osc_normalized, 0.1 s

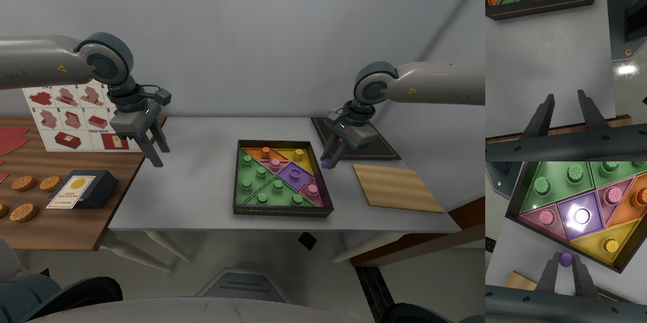R 512 -258 877, 0 -1 -100, 94 35 0, 27. L 451 275 931, 0 0 -100, -100 -3 0, 49. Base. Camera 133 5 1289, 66 5 -75, 7 -100 0

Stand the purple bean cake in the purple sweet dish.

[-0.010, 0.131, -0.006, 0.000, 0.000, 0.000, 0.59, 0.000, 0.002, -0.001, 0.000, 0.000, 0.000, 0.23, 0.000, 0.000, 0.000]
